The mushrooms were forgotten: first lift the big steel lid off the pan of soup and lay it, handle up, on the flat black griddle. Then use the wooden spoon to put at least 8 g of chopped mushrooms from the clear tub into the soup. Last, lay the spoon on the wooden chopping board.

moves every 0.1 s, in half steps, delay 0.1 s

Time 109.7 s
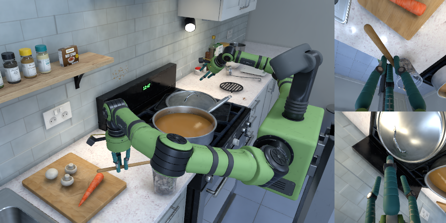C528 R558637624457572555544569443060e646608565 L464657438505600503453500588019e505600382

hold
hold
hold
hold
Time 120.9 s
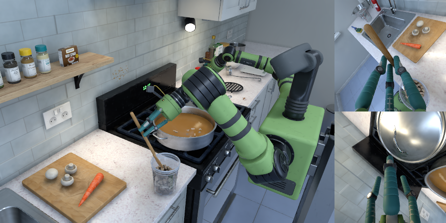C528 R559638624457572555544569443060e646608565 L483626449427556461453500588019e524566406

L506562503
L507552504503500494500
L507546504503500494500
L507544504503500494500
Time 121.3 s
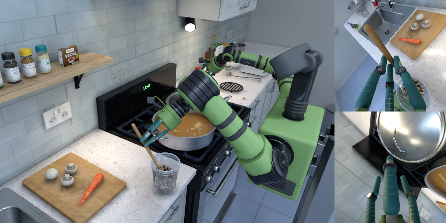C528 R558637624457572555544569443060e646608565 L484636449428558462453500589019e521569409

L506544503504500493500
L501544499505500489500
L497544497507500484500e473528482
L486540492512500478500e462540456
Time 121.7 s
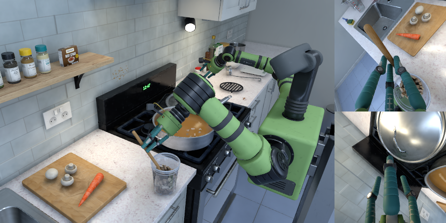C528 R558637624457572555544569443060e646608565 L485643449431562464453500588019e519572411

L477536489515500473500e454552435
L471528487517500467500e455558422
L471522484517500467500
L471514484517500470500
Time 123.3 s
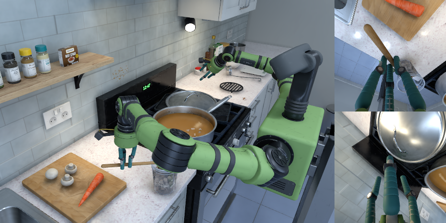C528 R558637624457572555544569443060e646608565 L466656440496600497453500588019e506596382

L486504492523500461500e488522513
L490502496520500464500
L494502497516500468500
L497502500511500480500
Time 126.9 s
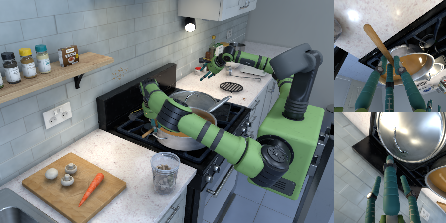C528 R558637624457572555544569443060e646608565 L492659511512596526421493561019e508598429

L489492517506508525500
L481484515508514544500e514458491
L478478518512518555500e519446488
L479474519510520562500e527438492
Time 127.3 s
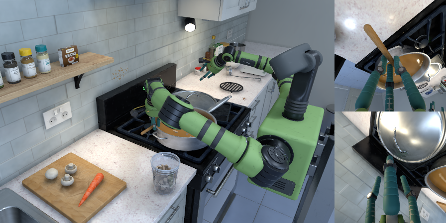C528 R558637624457572555544569443060e646608565 L491658514498596529425480563019e509596430

L484472520512520563500e529436492
L489470517512520566500e532440495
L495470517512520566500e527452492
L502470516512522566500e518468492
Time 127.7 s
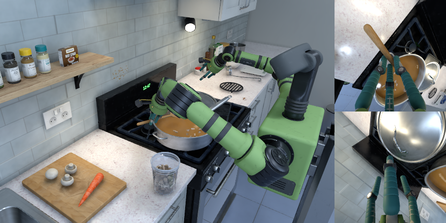C528 R558637624457572555544569443060e646608565 L488653517468588536445452568019e513586429

L510470515512522563500e517474499
L516470515513522565500e516480504
L522472512513522565500e509492508
L527474512512520566500e506502514
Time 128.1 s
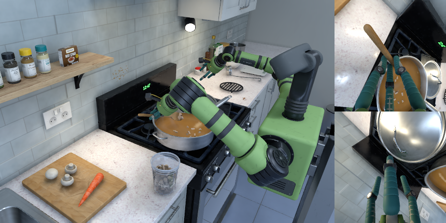C528 R558637624457572555544569443060e646608565 L489649519444569547475433570019e517581429

L531474510513520565500
L533478509513518556500
L530484506510516545500
L520490505507510528500
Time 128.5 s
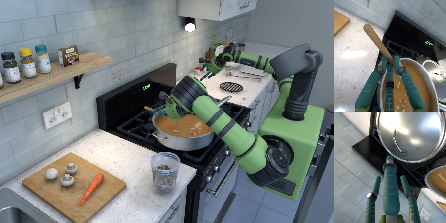C528 R558637624457572555544569443060e646608565 L494645520431543557507425566019e518581431

hold
hold
L500500500
hold
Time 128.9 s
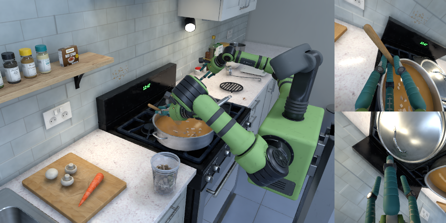C528 R558637624457572555544569443060e646608565 L496644521429536560516425564019e519582433

hold
hold
hold
hold
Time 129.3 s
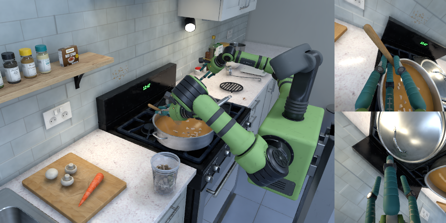C528 R558637624457572555544569443060e646608565 L496644521429536560516425564019e519582433

hold
hold
hold
hold
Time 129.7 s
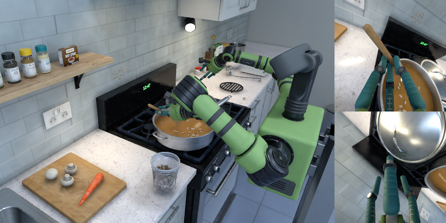C528 R558637624457572555544569443060e646608565 L496644521429536560516425564019e519582433

hold
hold
hold
hold
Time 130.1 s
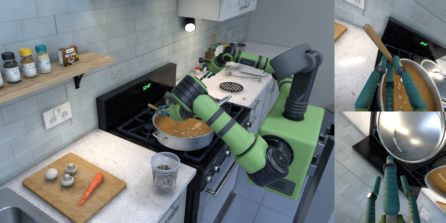C528 R558637624457572555544569443060e646608565 L496644521429536560516425564019e519582433

hold
hold
hold
hold
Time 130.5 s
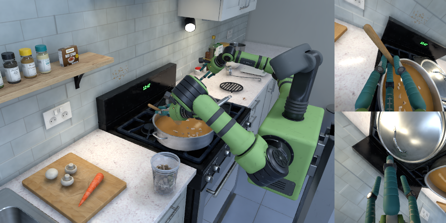C528 R558637624457572555544569443060e646608565 L496644521429536560516425564019e519582433

hold
hold
hold
hold
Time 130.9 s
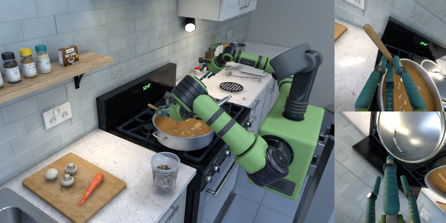C528 R558637624457572555544569443060e646608565 L496644521429536560516425564019e519582433

hold
L485496483497494492500
L466488463494486480500
L441478431490474464500e492464427
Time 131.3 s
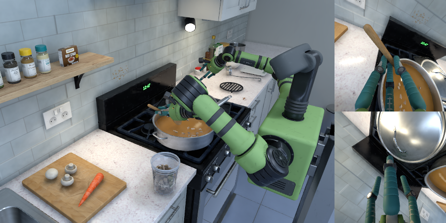C528 R558637624457572555544569443060e646608565 L495644520429538559514425565019e519582433

L425470405488466448500e481470400
L417468387487458438500e474484388
L417468378485456434500
L420476375485456434500
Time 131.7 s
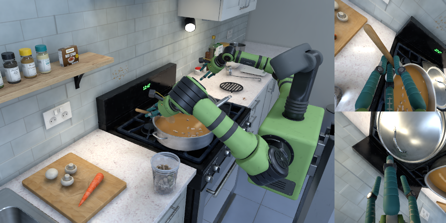C528 R559637624457572555544569443060e646608565 L483640505432560542481430569019e516577419

L421486371485458437500
L419500364487462441500
L412512354487466447500e475536424
L407524347489468451500e477540431
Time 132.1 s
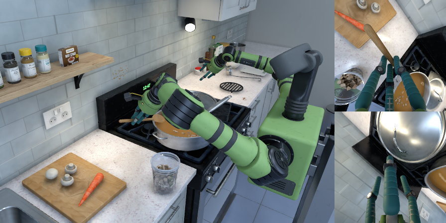C528 R558637624457572555544569443060e646608565 L470637484450584523444449565019e512580404

L405532345489468454500e478542444
L407532344489468454500e476550458
L410534347487470455500e472560474
L418536354489470456500
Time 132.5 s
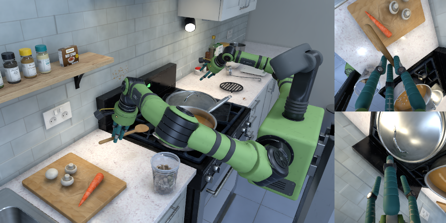C528 R558637624457572555544569443060e646608565 L455642459472595511422471556019e508587394

L422540361489472456500
L431556375490474464500
L436574390492480471500
L446600417494486483500
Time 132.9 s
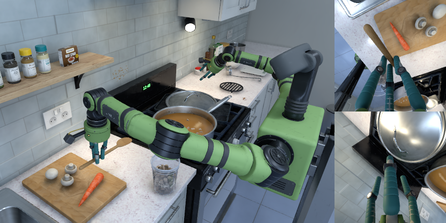C528 R558637624457572555544569443060e646608565 L442649437495600503410494544019e503597395

L456618439
L466626460e483564509
L474626470e486560506
L481608479500500500500
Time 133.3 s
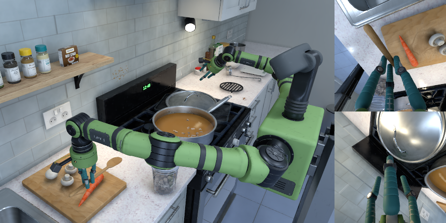C528 R558637624457572555544569443060e646608565 L435668427500600500408500540019e500608398

L490586488
L496566496
L499556499
L500552500
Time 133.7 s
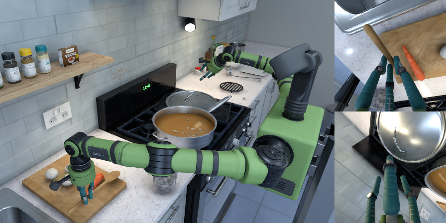C528 R558637624457572555544569443060e646608565 L434682424501600500408501540019e498616400

L500552500
L500550500
L500548500499500501500
L500536503
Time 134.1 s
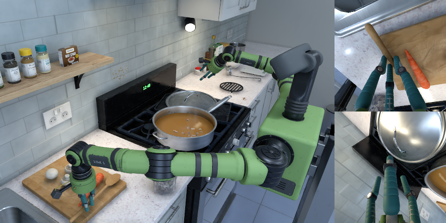C528 R558637624457572555544569443060e646608565 L434690424501600501408500540019e498621400

L500522503499500501514
hold
L500502500
hold
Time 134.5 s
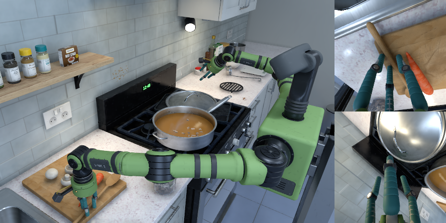C528 R558637624457572555544569443060e646608565 L434694425500600501408500540033e498624401

hold
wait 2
L499488499
L500472500
L501444499
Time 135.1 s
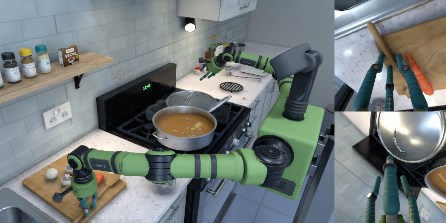C528 R558637624457572555544569443060e646608565 L434694424500600500408500540033e498624401

L507422498500500500510e504446479
L520406497
L535398495500500500514
L551396493
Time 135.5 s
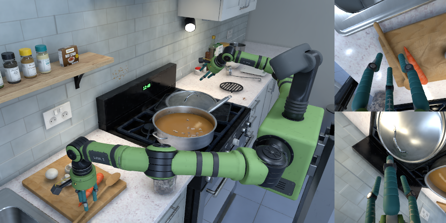C528 R558637624457572555544569443060e646608565 L434683424500600500408500540043e499616398

L556398490499500499503
L552412491e522458438
L542432493e517474456
L525458496
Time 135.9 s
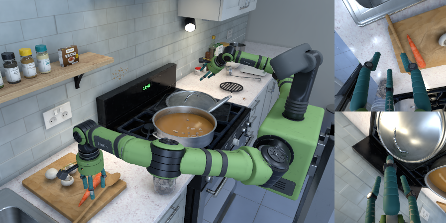C528 R559637624457572555544569443060e646608565 L444665423500600500408500540054e502605384

L513480498501500499500
hold
hold
hold
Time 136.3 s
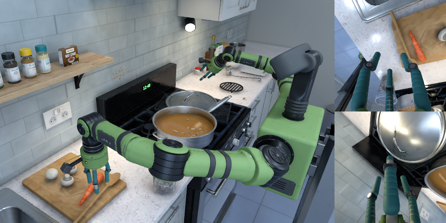C528 R558637624457572555544569443060e646608565 L446662422500600500408500540054e503604382

hold
hold
hold
hold
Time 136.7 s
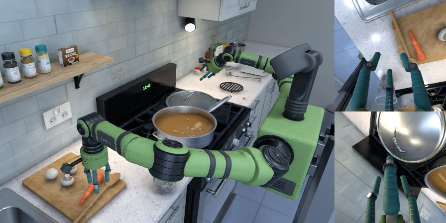C528 R558637624457572555544569443060e646608565 L446662422500600500408500540054e503604382

hold
hold
hold
hold
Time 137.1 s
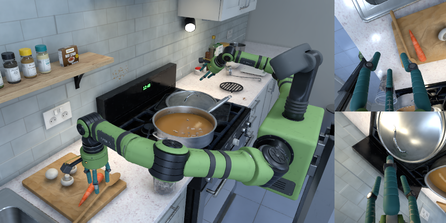C528 R558637624457572555544569443060e646608565 L446662422500600500408500540054e503604382

done
